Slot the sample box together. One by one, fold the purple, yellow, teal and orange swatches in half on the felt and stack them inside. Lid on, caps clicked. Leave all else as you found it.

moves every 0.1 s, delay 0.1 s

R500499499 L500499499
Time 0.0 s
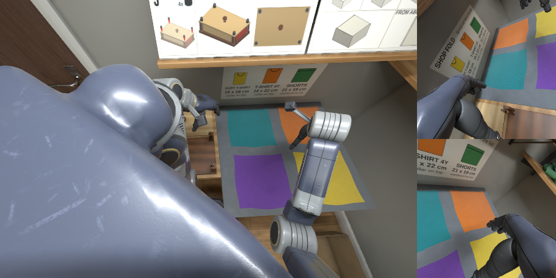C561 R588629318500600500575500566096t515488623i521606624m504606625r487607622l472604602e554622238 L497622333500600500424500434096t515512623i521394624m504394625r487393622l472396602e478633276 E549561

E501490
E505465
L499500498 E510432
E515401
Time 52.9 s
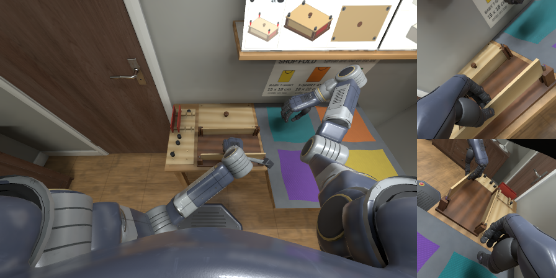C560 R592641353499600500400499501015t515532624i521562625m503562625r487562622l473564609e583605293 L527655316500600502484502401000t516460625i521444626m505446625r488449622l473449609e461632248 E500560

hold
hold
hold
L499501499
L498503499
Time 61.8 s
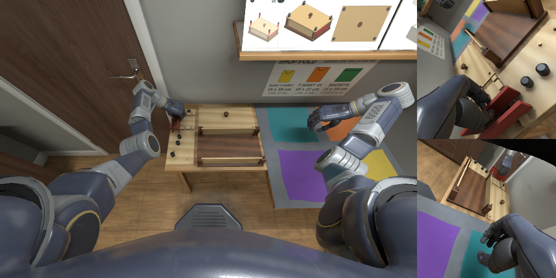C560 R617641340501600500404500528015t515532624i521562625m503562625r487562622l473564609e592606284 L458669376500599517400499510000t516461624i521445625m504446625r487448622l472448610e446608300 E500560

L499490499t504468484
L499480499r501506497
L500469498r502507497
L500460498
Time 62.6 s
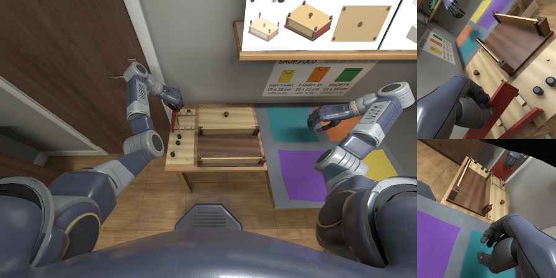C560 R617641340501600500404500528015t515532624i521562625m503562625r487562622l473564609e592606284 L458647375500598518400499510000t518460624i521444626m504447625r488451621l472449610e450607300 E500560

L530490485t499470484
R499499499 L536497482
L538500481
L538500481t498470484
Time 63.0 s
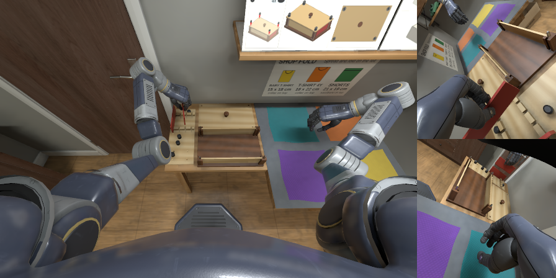C560 R617641340501600500404500528015t515532624i521562625m503562625r487562622l473564609e592606284 L471641370500598517400498510000t519460624i522444626m504447625r488451621l472449610e456611296 E500560

L538500481
L538500481
L538500481
L538500481e516506485
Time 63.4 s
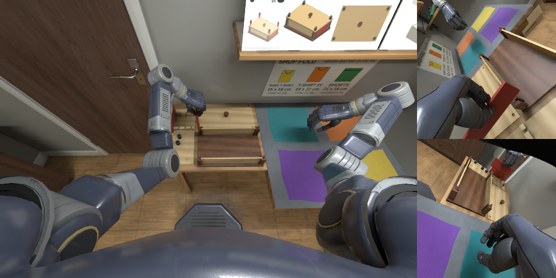C560 R617641340501600500404500528015t515532624i521562625m503562625r487562622l473564609e592606284 L488642362500598517400498510000t518460623i522444626m504447625r488451621l472449610e463616289 E500560

L538500481t497470484
L538500481
L538500481
L538499482
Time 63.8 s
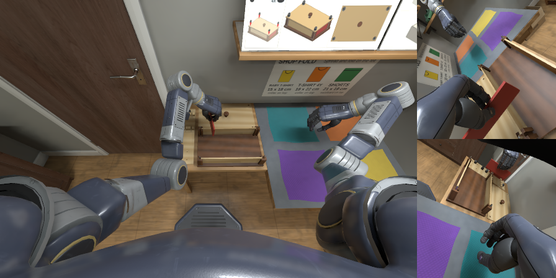C560 R617641340501600500404500528015t515532624i521562625m503562625r487562622l473564609e592606284 L505642354500599517400498510000t518460623i522444626m504447625r488451621l472449610e469619282 E500560

L538499481
L538500481t496470484r500504498
L538500481
L538500481
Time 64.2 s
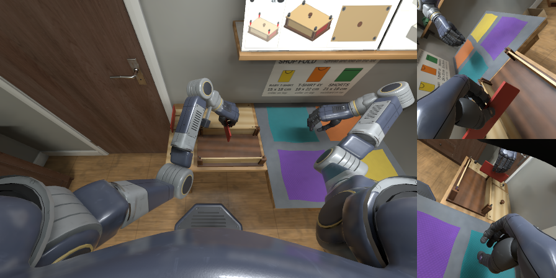C560 R617641340501600500404500528015t515532624i521562625m503562625r487562622l473564609e592606284 L522642346500599517400498510000t518460623i522444626m504447625r488451621l472449610e473620277 E500560

L538499481e514498491
L538499481
L538500482t495470484i498522489
L538500483
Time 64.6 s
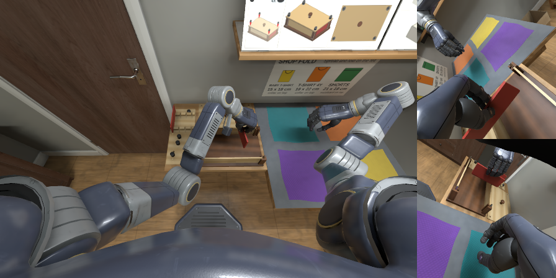C560 R617641340501600500404500528015t515532624i521562625m503562625r487562622l473564609e592606284 L539642338500599517400498510000t518460623i522444626m504447625r487451621l472449610e479619274 E500560

L539502488
L538504493
L531504496
L522503498501500499500
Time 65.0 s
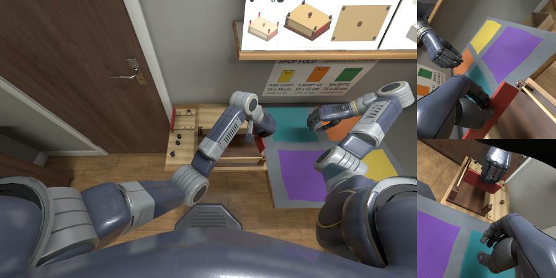C560 R617641340501600500404501528015t515532624i521562625m503562625r487562622l473564609e592606284 L557644334500599517400498510000t517460623i520444626m504447625r487451621l472449610e485615274 E500560

L511501499t495471484i499523489r501504498
hold
hold
Lt494470484i498521490
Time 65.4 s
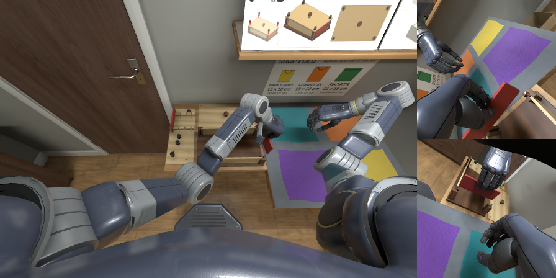C560 R617641340501600500404500528015t515532624i521562625m503562625r487562622l473564609e592606284 L563645333500598518400499510000t517460624i521445626m504447625r487451621l472449610e487613275 E500560

L499500499
L499500499500501499500
L498500499500502499500
L498500500501503498500
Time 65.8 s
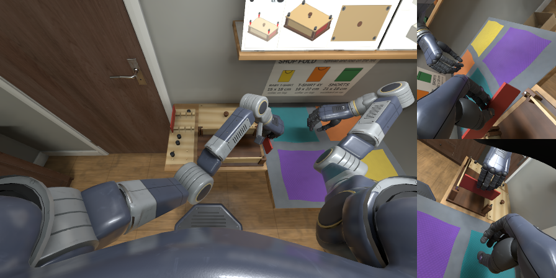C560 R617641340501600500404500528015t515532624i521562625m503562625r487562622l473564609e592606284 L563645333501598518401499510000t517460623i521445626m504447625r487450622l472449610e487613275 E500560

L498501500501504497500
L498501500501505497500
L497501500501505497500
L498501499500505497500
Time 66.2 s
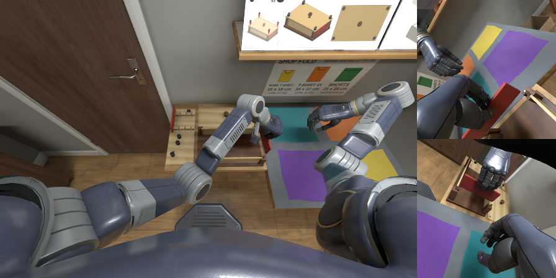C560 R617641340501600500404500528015t515532624i521562625m503562625r487562622l473564609e592606284 L563645334506598519401503516000t517460623i521445626m504447625r487450622l472449610e486614275 E500560

L498502499500504497500
L499503499
L499505499500501499500
L499506499t493470484r501505497
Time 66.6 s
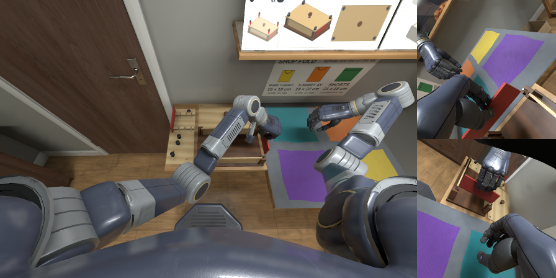C560 R617641340501600500404500528015t515532624i521562625m503562625r487562622l473564609e592606284 L563647334510598518403506521000t517460623i521445626m504447625r487450622l472449610e485614275 E500560

L499506499
L499505499
L499504499
hold
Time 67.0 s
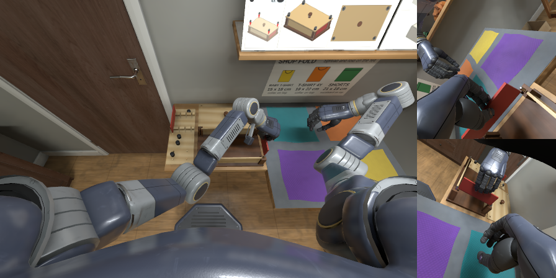C560 R617641340501600500404500528015t515532624i521562625m503562625r487562622l473564609e592606284 L563650334511598518403507522000t516460623i521445626m504447625r487450621l472449610e485615275 E500560

hold
hold
L498500499
L498501498500499501500
L499501499
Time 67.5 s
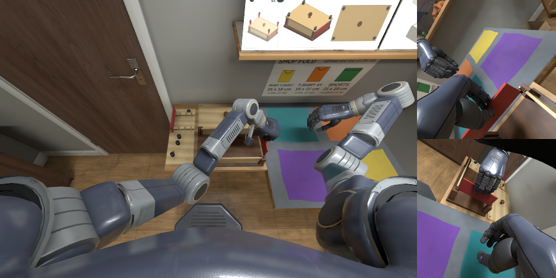C560 R617641340501600500404500528015t515532624i521562625m503562625r487562622l473564609e592606284 L563651334510598518403506522000t516460623i521445626m504447625r487450621l472449610e485615275 E500560

L499501499
hold
Lt492471484i498522489
hold
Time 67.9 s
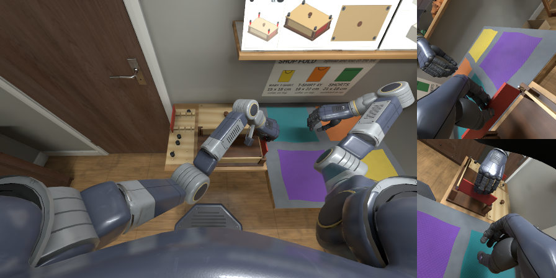C560 R617641340501600500404500528015t515532624i521562625m503562625r487562622l473564609e592606284 L563651334510598518402506521000t516460623i521445626m504447625r487450621l472449610e485615275 E500560

hold
L499500498499499500500i498520490m500507496
L499501498
L499501498
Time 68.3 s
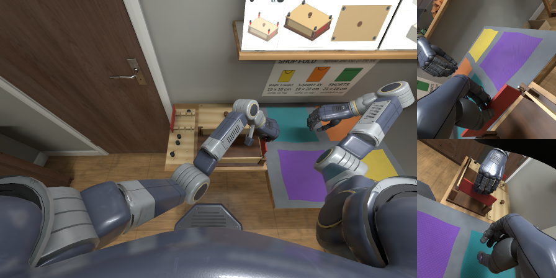C560 R617641340501600500404500528015t515532624i521562625m503562625r487562622l473564609e592606284 L563651333509598517402506520000t515461623i520446625m504447625r487450621l472449610e485615275 E500560

L499502498t495470485i500521489
L499503499
L499505499499500500500
L499507499
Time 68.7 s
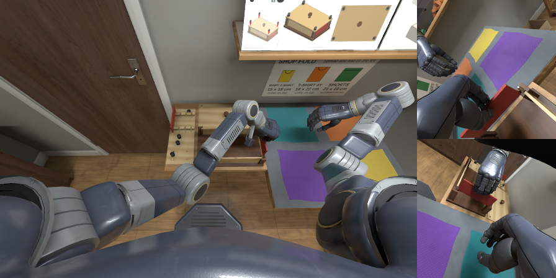C560 R617641340501600500404500528015t515532624i521562625m503562625r487562622l473564609e592606284 L563652334510598517402506520000t514461623i519446625m503447624r487450621l472449610e485615275 E500560

L498509499
L498511498
hold
L497511499
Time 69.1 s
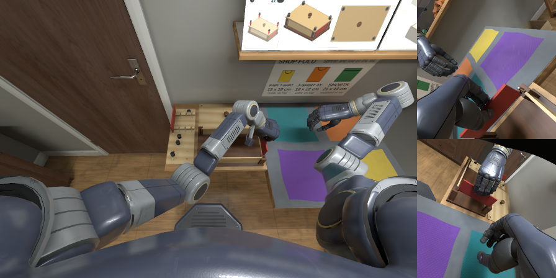C560 R617641341501600500404500528015t515532624i521562625m503562625r487562622l473564609e592606285 L564652334511598517402507520000t514461623i519446625m503447624r487449621l472449610e485615276 E500560

L497511499
Lt506467483i500519492m501508496r501505498
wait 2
L497507498
L497503497
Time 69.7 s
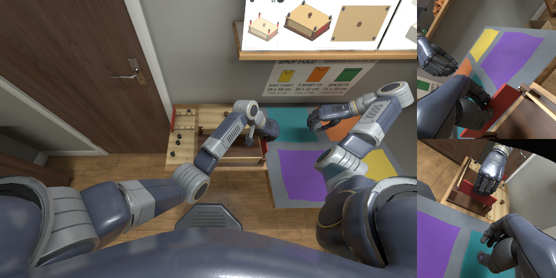C560 R617641341501600500404500528015t515532624i521562625m503562625r487562622l473564609e592606285 L564652334511598517402507520000t516460623i522445626m504447624r487449622l472449610e485615276 E500560

L497499497
L498496497
L499496497500499500500
L499497497501498499500
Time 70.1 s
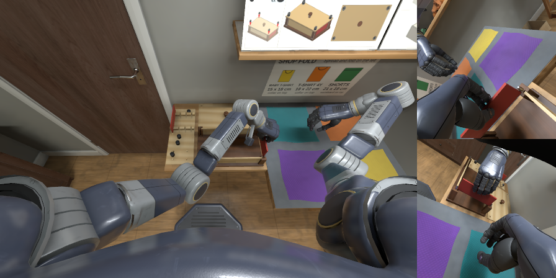C560 R617641340501600500404500528015t515532624i521562625m503562625r487562622l473564609e592606284 L563651333509598516402506520000t517460623i523445626m504447625r487449622l472449610e485615275 E500560

L499499497501497498500e501502493
L500500498501497498500
hold
hold
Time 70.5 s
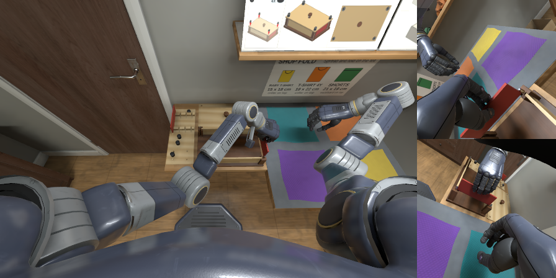C560 R617641340501600500404500528015t515532624i521562625m503562625r487562622l473564609e592606284 L563651333511598518402508516000t517460623i523445626m504447625r487449622l472449610e485616272 E500560

hold
L499499499500500499500
L498499500499501499500
L498500500499501499500
L498500500499501499500
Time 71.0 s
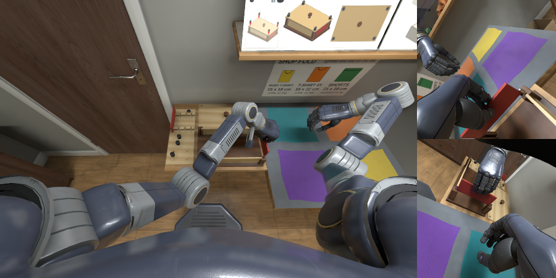C560 R617641340501600500404500528015t515532624i521562625m503562625r487562622l473564609e592606284 L563651333512598518402509517000t517460623i523445626m504447625r487449622l472449610e485616273 E500560

L498500500
L498501500
L499502499
L499502499
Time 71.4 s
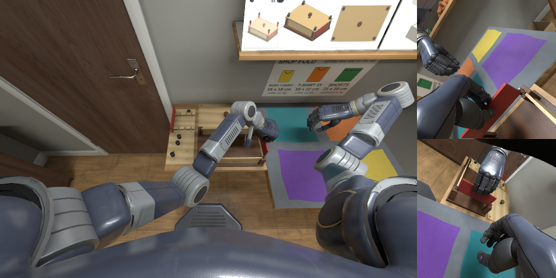C560 R617641340501600500404500528015t515532624i521562625m503562625r487562622l473564609e592606284 L563652333513598516402510518000t517460623i523445626m504447625r487449622l472449610e485616273 E500560

hold
Lt502468483i497521490
hold
hold
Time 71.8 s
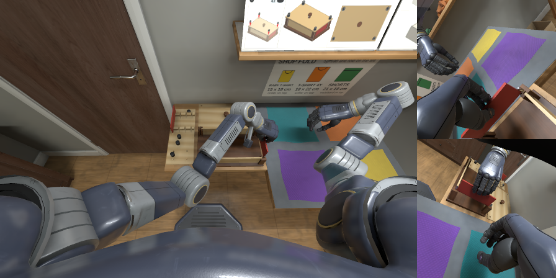C560 R617641340501600500404500528015t515532624i521562625m503562625r487562622l473564609e592606284 L563653333512598516402510518000t517460623i522445626m504447625r487449622l472449610e485616273 E500560

L499500499501500500500
L499501499502501500500
L499503499
L499503499
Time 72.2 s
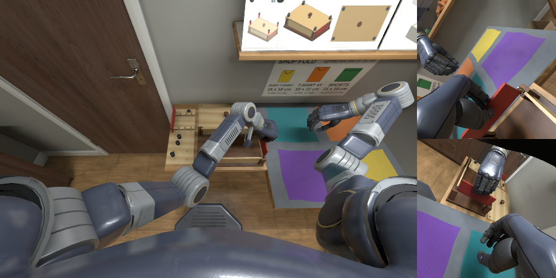C560 R617641340501600500404500528015t515532624i521562625m503562625r487562622l473564609e592606284 L563653333512598518402509519000t516460623i520445626m504447625r487449622l472449610e484616273 E500560

L499504499
L499505499
L499504499
L499503499t502469483m501509495
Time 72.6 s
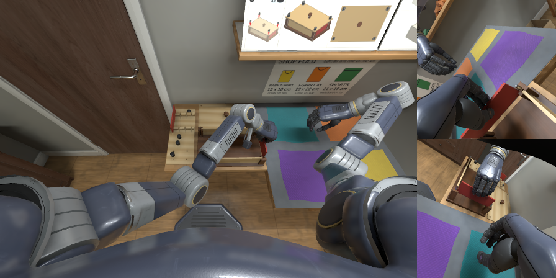C560 R617641340501600500404500528015t515532624i521562625m503562625r487562622l473564609e592606284 L563655333512598518402509519000t516460623i520445626m504447625r487449622l472449610e484616273 E500560

hold
hold
hold
L499501499
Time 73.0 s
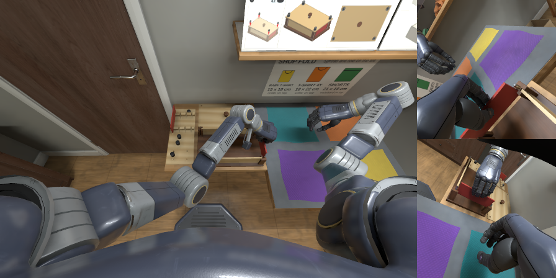C560 R617641340501600500404500528015t515532624i521562625m503562625r487562622l473564609e592606284 L563656333512598518402509519000t516460623i520445626m504447625r487449622l472449610e484617273 E500560

L499503499
L499506499
L499507499
L499508499
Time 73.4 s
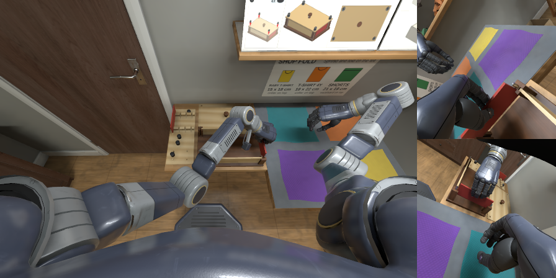C560 R617641340501600500404500528015t515532624i521562625m503562625r487562622l473564609e592606284 L563658333512598518402509519000t516460623i520444626m504447625r487449622l472449610e484617273 E500560

L499508499
L499508499
L499508499t501469484
L499508499
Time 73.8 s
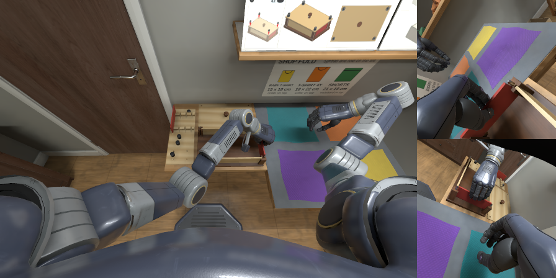C560 R617641340501600500404500528015t515532624i521562625m503562625r487562622l473564609e592606284 L563662333512598518402509519000t516460623i520444626m504447625r487449622l472449610e483617273 E500560

L499507499
L499507499
L499508499
L499506500
